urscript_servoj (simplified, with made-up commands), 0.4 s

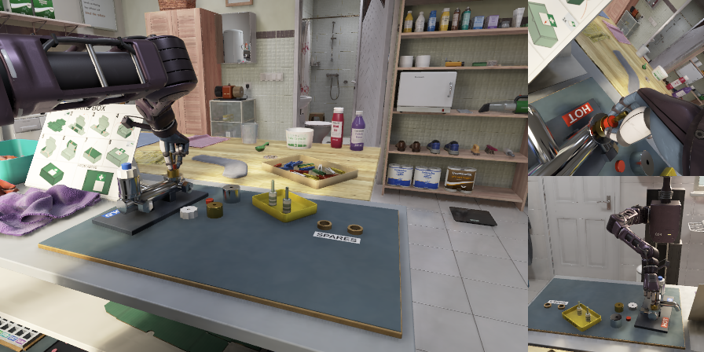R joints 95 19 -112 71 70 -47 56, 648 -39 914, 0 0 -100, 99 17 0, 12, tips 14 28 104, 21 55 105, 4 50 104, -9 36 47, -19 36 43. Torso joints 636. Base. Camera -88 -573 1155, 90 32 -30, 34 -94 -1
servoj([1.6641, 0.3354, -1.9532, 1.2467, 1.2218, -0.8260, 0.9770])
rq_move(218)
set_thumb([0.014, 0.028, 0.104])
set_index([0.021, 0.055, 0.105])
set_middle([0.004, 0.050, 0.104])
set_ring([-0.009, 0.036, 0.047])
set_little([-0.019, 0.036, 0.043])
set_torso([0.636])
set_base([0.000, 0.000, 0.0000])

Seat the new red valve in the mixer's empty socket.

servoj([1.6670, 0.3337, -1.9515, 1.2458, 1.2285, -0.8288, 0.9704])
rq_move(200)
set_thumb([0.014, 0.024, 0.104])
set_index([0.021, 0.059, 0.105])
set_middle([0.003, 0.053, 0.105])
set_ring([-0.009, 0.036, 0.048])
set_little([-0.018, 0.036, 0.043])
set_base([0.000, 0.000, 0.0006])
